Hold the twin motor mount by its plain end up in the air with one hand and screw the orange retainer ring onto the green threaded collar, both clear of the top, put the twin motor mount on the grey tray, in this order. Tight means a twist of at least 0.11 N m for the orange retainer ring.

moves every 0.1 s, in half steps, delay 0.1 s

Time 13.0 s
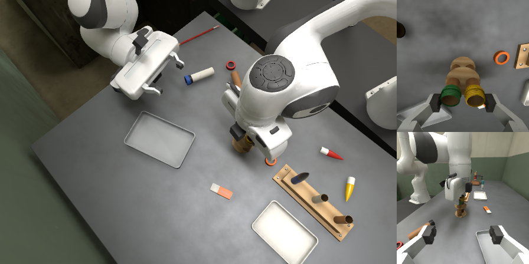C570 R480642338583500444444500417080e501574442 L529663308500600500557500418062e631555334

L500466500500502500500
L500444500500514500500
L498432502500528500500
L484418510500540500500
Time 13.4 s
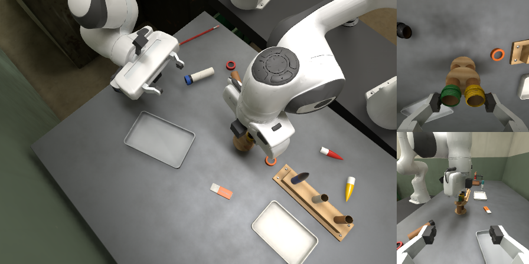C570 R480642338583500444444500417080e501574442 L529656309500600500553500415062e634553336

L466412519500548500500
L445420533500550498500
R500500500 L429432542500550498500
L419450546500552500500
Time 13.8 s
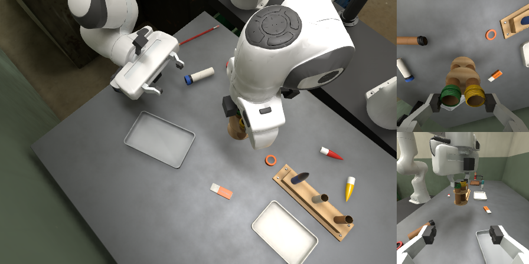C570 R480642338583500444444500417080e501574442 L523638313500600500521500402062e635553338

L421464544500552500500
L427476542500550500500
L433480541500550500500
L443484533500548502500
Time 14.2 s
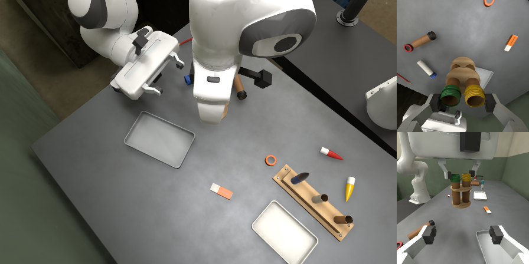C570 R480642338583500444444500417080e501574442 L506629322501600500481500402062e624558335

L451486529500544502500
L464490521500534500500
L472492517500524500500
L484496510500514500500
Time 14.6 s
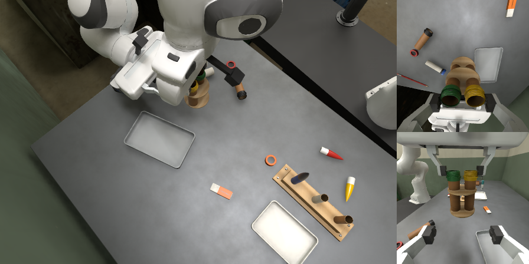C570 R480642338583500444444500417080e501574442 L495626329500600500450500413062e615564333

L492498504500506502500
hold
hold
hold
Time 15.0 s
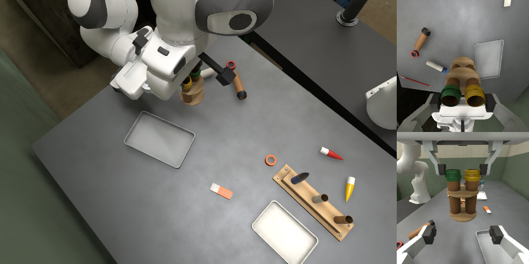C570 R480642338583500444444500417080e501574442 L493625330500600500444500417062e613566333

L500500500
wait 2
R512500490
R526498481
R541498473
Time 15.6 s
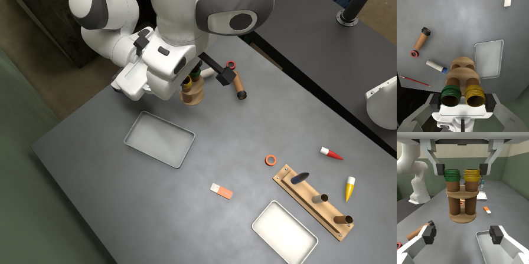C570 R482642337583500444444500417080e501574442 L493625330500600500444500417062e613565333

R543498471
R541500471
R537498475
R528498481
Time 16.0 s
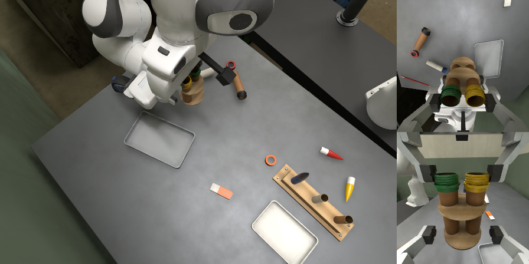C570 R491642331583500444444500417080e504574440 L493625330500600500444500417062e613565333

R520500486
R512500492
hold
R500500500
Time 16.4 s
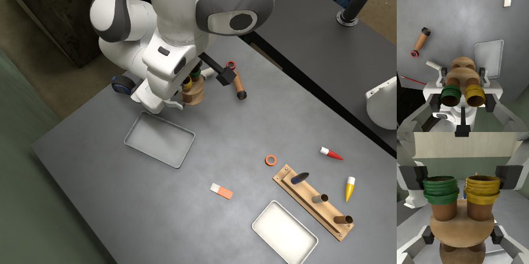C570 R495642328583500444444500417080e506573439 L493625330500600500444500417062e613565333

R500500500500500500495
hold
hold
R500500500500500500495
hold
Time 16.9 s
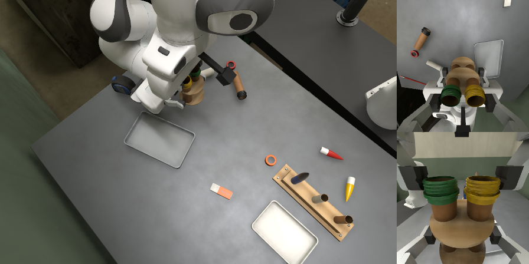C570 R495642328583500444444500417070e506573439 L493625330500600500444500417062e613565333

R500500500500500500495
hold
R500500500500500500495
hold
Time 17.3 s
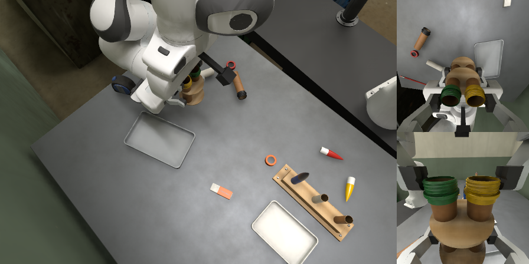C570 R495642328583500444444500417061e506573439 L493625330500600500444500417062e613565333

R500500500500500500495
hold
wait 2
R500500500500500500495
hold
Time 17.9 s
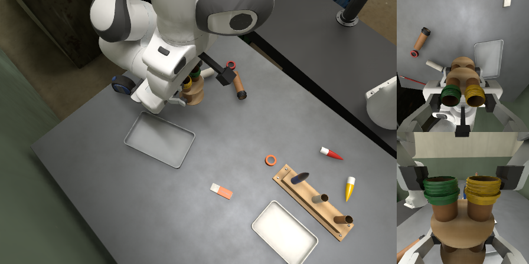C570 R495642328583500444444500417059e506573439 L493625330499600500444499417062e613565333

hold
L500500500500500498512
hold
hold
R500500500
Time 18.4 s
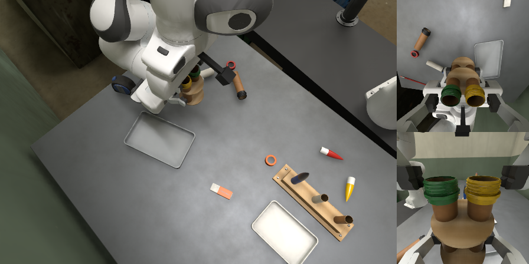C570 R495642328583500444444500417058e506573439 L492625330500600500444500417074e612566333

L500490500
L500472500
L516466492
L541472475500496500500
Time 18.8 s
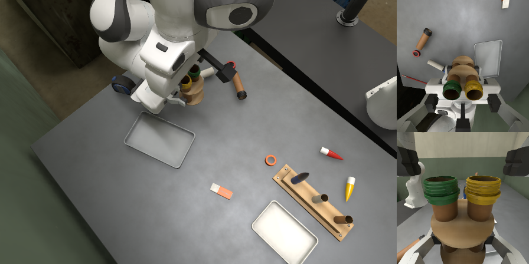C570 R495642328583500444444500417058e506573439 L493622330500600500444500417074e612566333

L569486455500492500500
L587494442500488500500
L599498438502488500500
L603500434502486500500
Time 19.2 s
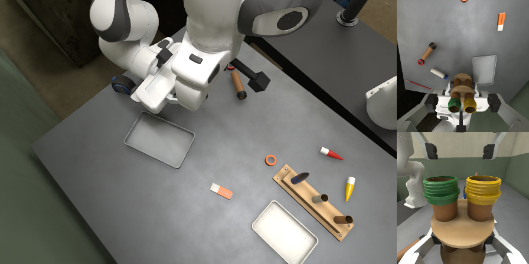C570 R495642328583500444444500417058e506573439 L509619320500600500450500414074e625557335

L601510434500484500495
L597524436500482500500
L589548444500482500500
L579572450500482498495
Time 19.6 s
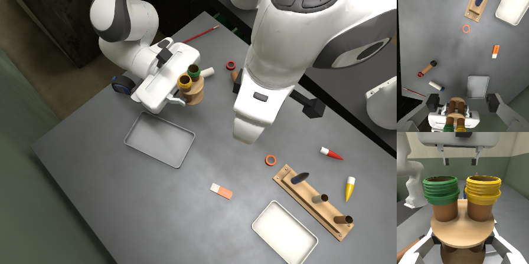C570 R495642328583500444444500417058e506573439 L531623306499600500461500408069e642550341

L563594461500484498500
L545608471500484500495
R500500500 L532612481498486500500
L528610483498486500495
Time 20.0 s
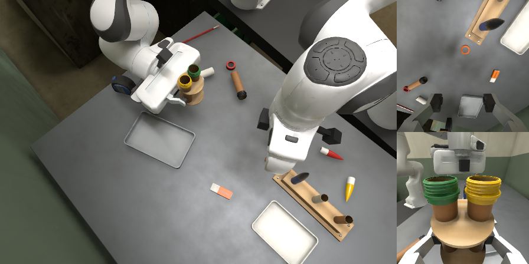C570 R495642328583500444444500417058e506573439 L543644298500600500473500404060e647549342

L524604485500486500500
L516596488500488500495
L510586494500490500500
L506572498500490500496
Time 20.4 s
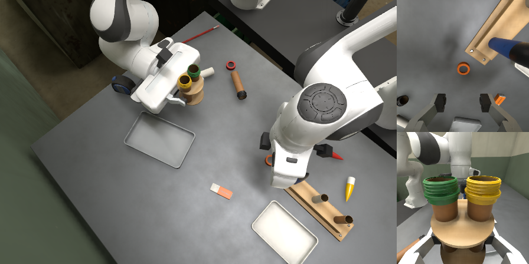C570 R495642328583500444444500417058e506573439 L548666295500600500482500402050e640551336

L502558500500492500500
L498544500498494500500
L500528500498494502500
L500514500
